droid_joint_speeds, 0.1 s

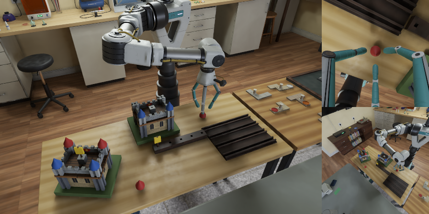R joints 100 40 -102 108 -89 81 -6, 454 -88 60, 0 0 -100, -27 -96 0, 47, tips 0 -31 199, 25 14 199, -25 15 199. Torso joints 276. Base. Camera 1082 -665 720, -69 38 -61, 51 86 -4

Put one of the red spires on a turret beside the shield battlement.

[-0.13, -0.01, -0.05, -0.03, -0.13, -0.10, 0.00, 0.77, 0.000, 0.000, 0.000, 0.000, 0.000, 0.000, 0.000, 0.000, 0.000, 0.000, 0.000, 0.000, 0.00]
